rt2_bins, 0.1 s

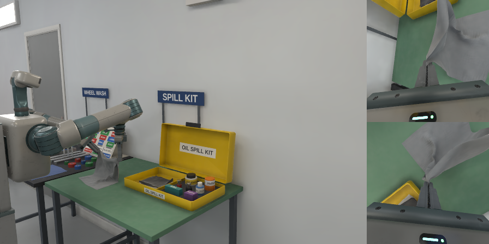R 624 14 153, 1 5 -100, 71 70 4, 3. L 628 239 146, 53 -37 -76, -85 -24 -48, 2. Base. Camera -503 -1559 697, 73 66 -16, 67 -74 -1

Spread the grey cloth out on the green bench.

0 137 128 119 128 129 128 250 137 128 120 127 126 129 254 128 128 128
